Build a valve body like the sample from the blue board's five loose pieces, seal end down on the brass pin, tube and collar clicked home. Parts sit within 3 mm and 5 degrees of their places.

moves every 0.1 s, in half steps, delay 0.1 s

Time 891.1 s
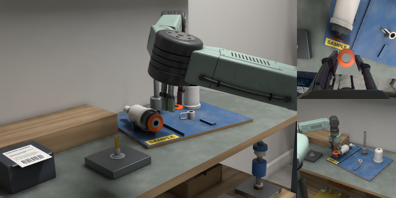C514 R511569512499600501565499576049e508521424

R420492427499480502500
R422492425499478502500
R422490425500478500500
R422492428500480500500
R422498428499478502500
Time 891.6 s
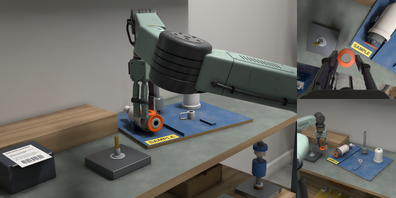C514 R490567492499600502548499588049e508520405

R423506426499478502500
R431526433499484502500
R443550447500490500500
R466572468500494500500
R487580490
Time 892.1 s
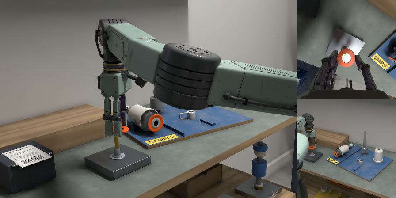C514 R472574474499600501534499594049e510524393

R500564500499500502500
R502542501
R500520500
R500510500
R500504500
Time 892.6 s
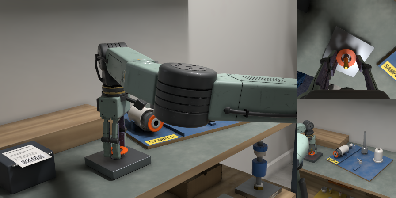C514 R471587474498600501534500594054e509531391

R502502501500500500491
hold
hold
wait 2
R498502499498500499500
R498508499497500498500
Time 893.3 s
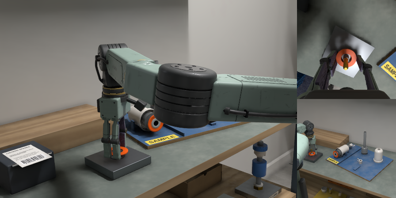C514 R471588474498600501534500594055e509531391

R499510502497500498500
R499510502
R500506500
R500504500
R500504500
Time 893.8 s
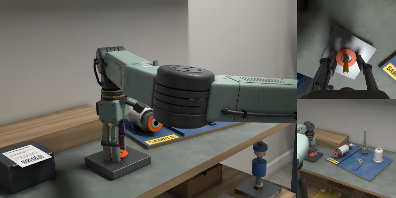C514 R471590474500600499534501594055e508532392

R500502500500500500516
hold
hold
hold
hold
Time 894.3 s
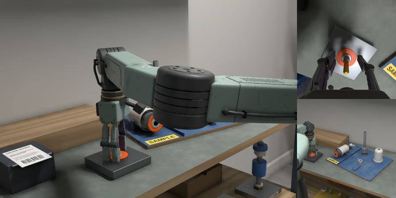C514 R471590474500600499534501594066e508532392

hold
hold
hold
R500488500
R500472500
R500446500
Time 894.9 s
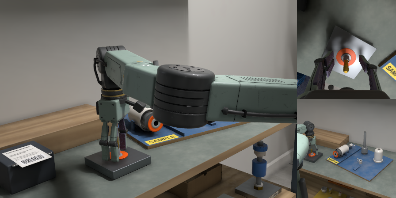C514 R471588474500600499534501594072e508532392

R502424504500500500479
R512414520502502501500
R523420541502504504500
R533430562504506511500
R542438576506510515500
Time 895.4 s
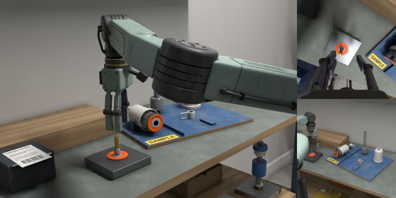C514 R474568480497600500536501593054e509522396

R545450579508510516500
R545454582508510516500
R547458586508512516500
R550462588510512516500
R550466588510510516500
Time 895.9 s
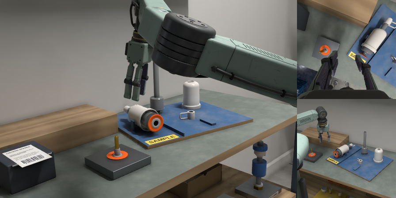C514 R487554503482598508545501589050e510513409

R550470588510510516500
R550474591510512516500e501506567
R551480594510512516500e500514571
R549490593512510514500
R552492592512510514500
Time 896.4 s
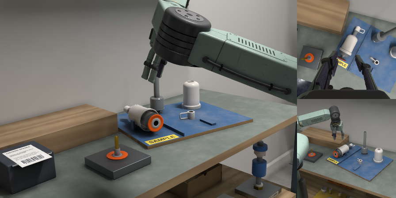C514 R500547528469593519554501584050e511511426

R550496591512510514500e514510570
R549502593513512516500e512528576
R545508597513512516500e517522575
R538512597512510514500e524512570
R523516587510508510500
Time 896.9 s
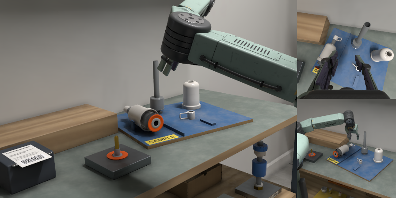C514 R513548554459585532562500578050e515513447

R508520577507506508500
R493518551
R488514528
R487510513503500500500
R491506505
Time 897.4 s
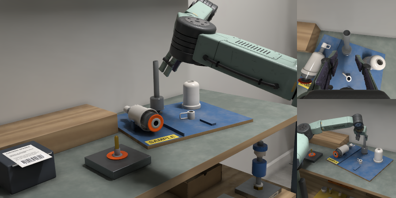C514 R514552570456582536565501576050e521516460

hold
hold
hold
R492504507
R483510515
R472522526
